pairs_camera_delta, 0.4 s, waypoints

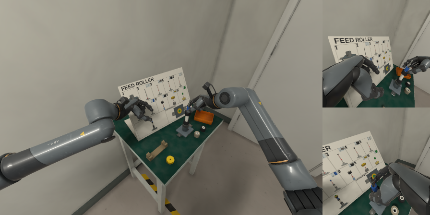R 143 6 637, -67 52 53, 32 -45 84, 16, tips 17 24 124, 26 69 125, 6 44 72, -13 41 64. L -54 30 573, 75 47 46, 8 63 -77, 24, tips 16 -18 123, 26 -74 125, 6 -44 75, -13 -40 66. Base. Head 7 39. Camera 572, 0 -78 -63

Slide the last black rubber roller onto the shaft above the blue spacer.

R: position x=+4 y=-2 z=-2 grip=+1 thumb thumb_x=+0 thumb_y=+0 thumb_z=+0 index index_x=+0 index_y=+0 index_z=+0 middle middle_x=+0 middle_y=+0 middle_z=+3 ring ring_x=+0 ring_y=+0 ring_z=+3 | L: grip=+1 thumb thumb_x=+0 thumb_y=+0 thumb_z=+0 index index_x=+0 index_y=+0 index_z=+0 middle middle_x=+0 middle_y=+0 middle_z=+0 ring ring_x=+0 ring_y=+0 ring_z=+0 | base forward=+0 left=+0 turn_left=+0.0
